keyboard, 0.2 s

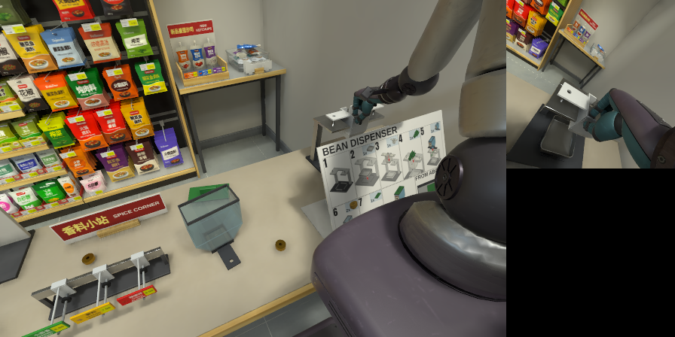R 315 383 700, -3 97 23, -25 -23 94, 0, tips 15 40 124, 17 52 126, 6 45 62, -10 43 56, -22 42 51. Base. Camera 1419, -4 63 77, 100 6 0

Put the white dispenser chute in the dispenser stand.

> f5
